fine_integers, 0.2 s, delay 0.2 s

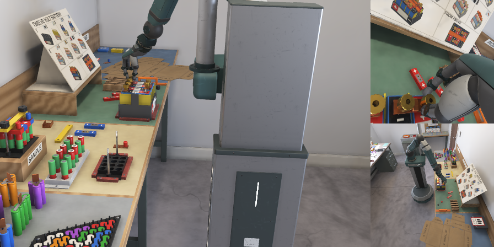R 425 459 952, 0 0 -100, 65 76 0, 3, tips 10 34 124, 22 58 124, 6 44 70. Base. Camera -1255 208 1431, 93 1 -37, 3 -100 4
42524,45943,95236,-10787,-29502,-22,264,972,3370,12418,2201,5838,12420,632,4429,7023,0,0,0

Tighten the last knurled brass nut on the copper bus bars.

42773,45825,95280,-10824,-29484,-43,0,1730,3108,12396,1550,6364,12557,636,4430,6949,1,0,-1
